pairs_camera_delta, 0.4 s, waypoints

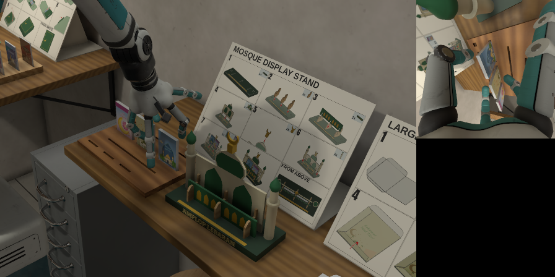R -104 -22 1290, 21 67 71, -86 -21 46, 80, tips 0 -48 146, 111 -36 131, 28 39 146, -29 39 146, -113 -36 129. Base. Camera 811, 4 -84 -54

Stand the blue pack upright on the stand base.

position x=-3 y=+20 z=+12 rotation rx=+0.3 ry=-0.1 rz=+0.4 grip=+1 thumb thumb_x=+0 thumb_y=+0 thumb_z=+0 index index_x=+2 index_y=+0 index_z=-3 middle middle_x=+0 middle_y=-1 middle_z=+0 ring ring_x=+0 ring_y=+0 ring_z=+0 little little_x=+0 little_y=+0 little_z=+0 | base forward=+0 left=+0 turn_left=+0.0
